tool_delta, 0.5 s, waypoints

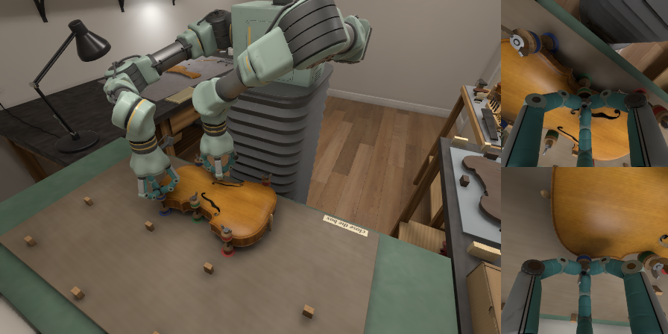R -253 478 490, 0 100 -1, 66 0 -75, 8, tips 0 -14 132, 10 5 132, -9 6 132. L -93 479 571, 0 100 0, 81 0 59, 7, tips 0 13 131, 10 -7 132, -9 -4 131. Base. Camera 1392, 0 62 78, 100 0 0

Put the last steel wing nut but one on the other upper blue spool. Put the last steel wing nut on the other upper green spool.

R500498497500500521509t500495500i504503501m495503501 L501500495500500520510t500506500i505497500m495497500 B500500500
